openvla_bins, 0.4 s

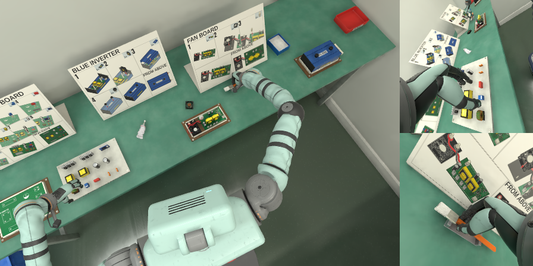R 185 -255 1295, 0 37 93, -36 -87 35, 8, tips 12 27 105, 20 47 106, 5 49 105. L -503 243 1006, 2 31 95, -43 86 -28, 49, tips 13 -8 105, 18 -70 106, 3 -70 106. Base. Camera 1177, -1 -32 -95

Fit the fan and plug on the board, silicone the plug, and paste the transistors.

128 128 128 128 128 128 43 127 121 129 129 134 129 128 132 129 128 128 128 128 128 128 155 128 128 128 128 128 128 128 128 128 128 128 128
